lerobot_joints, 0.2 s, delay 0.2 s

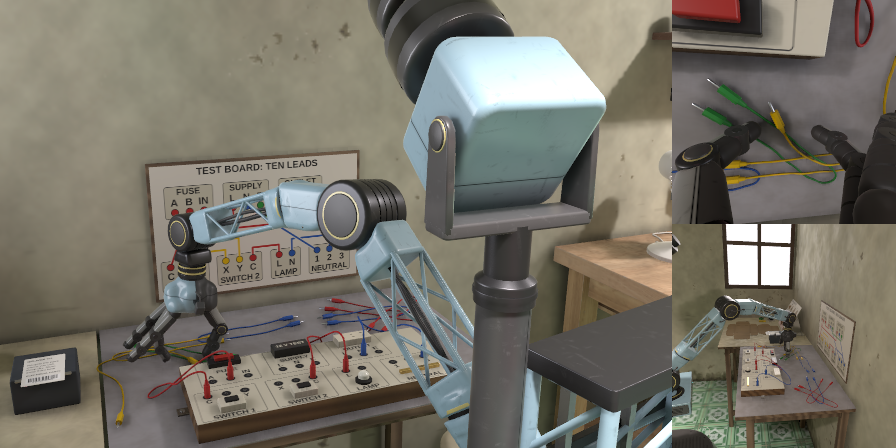R joints -6 40 13 71 -3 67 -61, 840 217 847, 2 10 -99, 20 97 10, 68, tips 0 -43 175, 30 122 159, 0 48 178, -30 125 157. Torso joints 239. Camera -469 645 1519, 82 -51 -27, -53 -85 0
{"j1.pos": -6.2, "j2.pos": 39.7, "j3.pos": 13.1, "j4.pos": 70.7, "j5.pos": -3.5, "j6.pos": 67.4, "j7.pos": -61.2, "grip.pos": 45, "thumb_x.pos": 0.0, "thumb_y.pos": -43.2, "thumb_z.pos": 174.9, "index_x.pos": 30.3, "index_y.pos": 122.3, "index_z.pos": 159.1, "middle_x.pos": 0.0, "middle_y.pos": 48.1, "middle_z.pos": 177.9, "ring_x.pos": -30.3, "ring_y.pos": 124.7, "ring_z.pos": 157.0, "t1.pos": 238.7}

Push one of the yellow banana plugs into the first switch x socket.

{"j1.pos": -5.8, "j2.pos": 39.5, "j3.pos": 13.3, "j4.pos": 70.6, "j5.pos": -3.1, "j6.pos": 67.7, "j7.pos": -61.5, "grip.pos": 50, "thumb_x.pos": 0.0, "thumb_y.pos": -51.7, "thumb_z.pos": 173.5, "index_x.pos": 30.3, "index_y.pos": 124.9, "index_z.pos": 156.7, "middle_x.pos": 0.0, "middle_y.pos": 48.4, "middle_z.pos": 178.6, "ring_x.pos": -30.3, "ring_y.pos": 124.2, "ring_z.pos": 157.8, "t1.pos": 238.5}
